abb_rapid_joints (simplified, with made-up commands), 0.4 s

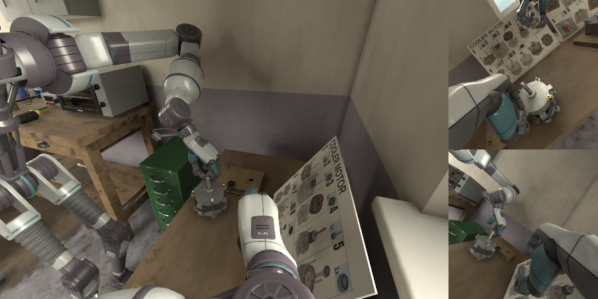R joints 76 30 -42 72 119 -80 -76, 771 -64 169, -9 56 -82, -14 81 57, 19, tips 24 31 133, 25 86 135, 8 54 93. L joints 122 57 -126 133 30 -58 88, 567 170 78, 0 1 -100, -98 20 0, 0, tips 25 -46 133, 27 -70 135, 9 -55 79. Torso joints 457. Base. Camera 811 -359 535, -27 82 -51, 96 28 -4
T_ROB_R: MoveAbsJ [76.5,29.9,-42.3,71.6,119.2,-80.0,-76.1], v10, fine, tool0;
T_ROB_R: g_MoveTo 19.1;
T_ROB_R: Set_thumb [24.4,30.7,133.4];
T_ROB_R: Set_index [25.4,86.2,135.1];
T_ROB_R: Set_middle [8.4,54.2,92.5];
T_ROB_L: MoveAbsJ [122.5,56.7,-126.4,133.4,29.7,-58.3,87.9], v10, fine, tool0;
T_ROB_L: g_MoveTo 0.0;
T_ROB_L: Set_thumb [24.7,-45.5,133.2];
T_ROB_L: Set_index [27.2,-69.7,135.2];
T_ROB_L: Set_middle [9.0,-55.4,79.2];
Set_torso [457.4];
Set_base [0.0,0.0,0.0];

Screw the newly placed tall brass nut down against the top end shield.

T_ROB_R: MoveAbsJ [76.4,29.9,-42.4,71.6,119.2,-79.9,-76.1], v10, fine, tool0;
T_ROB_R: Set_thumb [24.4,30.1,133.4];
T_ROB_R: Set_index [25.4,86.2,135.0];
T_ROB_R: Set_middle [8.4,54.8,92.7];
T_ROB_L: MoveAbsJ [124.0,59.8,-127.8,131.2,33.3,-44.8,70.9], v40, fine, tool0;
T_ROB_L: Set_thumb [24.5,-43.8,133.1];
T_ROB_L: Set_index [27.1,-71.0,135.4];
T_ROB_L: Set_middle [9.0,-55.1,79.2];
